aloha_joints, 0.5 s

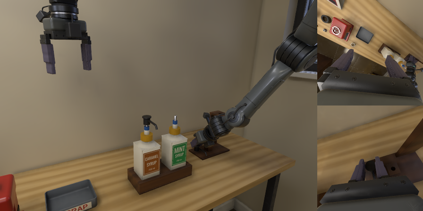R joints 36 15 -108 46 18 -27 -87, 527 -136 43, 71 10 -69, 14 -99 0, 31. L joints -38 110 20 133 -63 -3 -1, 326 369 429, 4 0 -100, 59 -81 2, 94. Torso joints 713. Base. Camera -289 283 485, 93 -26 -27, -26 -97 2
[-0.672, 1.925, 0.354, 2.323, -1.105, -0.052, -0.013, 1.00, 0.628, 0.265, -1.889, 0.795, 0.313, -0.478, -1.521, 0.33, 0.713, 0.000, 0.000, 0.000]

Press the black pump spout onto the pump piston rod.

[-0.671, 1.925, 0.354, 2.323, -1.106, -0.052, -0.013, 1.00, 0.659, 0.329, -1.886, 0.930, 0.311, -0.540, -1.546, 0.00, 0.713, 0.000, 0.000, 0.000]
